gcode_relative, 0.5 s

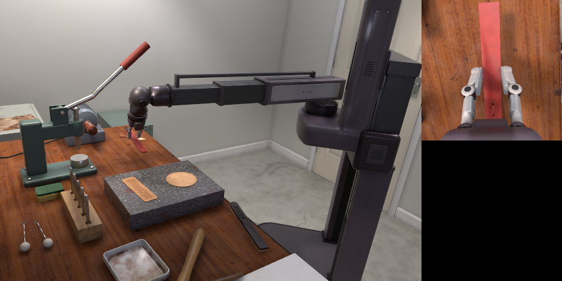R 758 422 81, 28 -35 -89, -77 -63 0, 24. Camera 244 1585 589, 17 -91 -38, -98 -21 7

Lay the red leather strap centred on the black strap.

G91 G1 X-0.4 Y0.2 Z2.6 A0.6 B0.5 C0.0 S14.2
